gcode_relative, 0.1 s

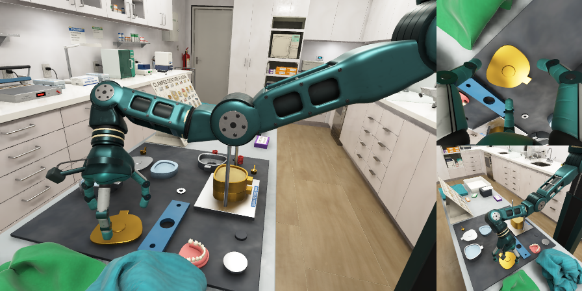R 610 141 942, 0 0 -100, 45 -89 0, 109, tips 0 -63 153, 54 31 152, -54 31 152. Base. Camera 275 485 1287, 27 -88 -38, -95 -32 5

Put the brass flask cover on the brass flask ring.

G91 G1 X-0.7 Y-0.7 Z-4.8
